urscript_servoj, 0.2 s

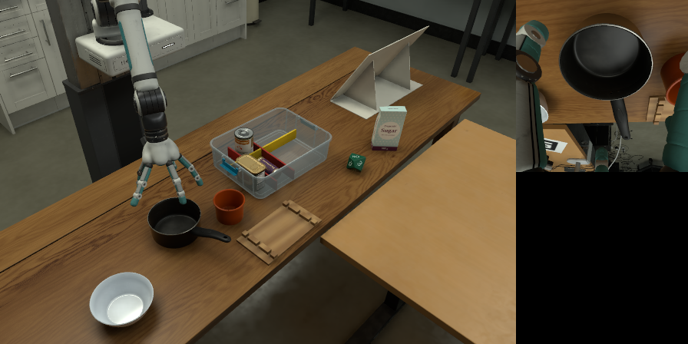R joints 24 42 101 0 20 -50, 620 -245 157, 26 -11 -96, 87 45 18, 158, tips 0 -90 147, 113 -37 129, 53 73 147, -53 73 147, -112 -36 130. Torso joints 754. Base. Camera 1452 -767 1011, -52 56 -64, 73 69 1
servoj([0.4139, 0.7311, 1.7645, 0.0008, 0.3574, -0.8748])
rq_move(0)
set_thumb([0.000, -0.090, 0.147])
set_index([0.113, -0.037, 0.129])
set_middle([0.053, 0.073, 0.147])
set_ring([-0.053, 0.073, 0.147])
set_little([-0.112, -0.036, 0.130])
set_torso([0.754])
set_base([0.000, 0.000, 0.0000])

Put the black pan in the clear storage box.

servoj([0.4090, 0.7295, 1.7643, 0.0095, 0.3818, -0.8814])
set_thumb([0.000, -0.089, 0.147])
set_index([0.113, -0.036, 0.130])
set_ring([-0.053, 0.072, 0.147])
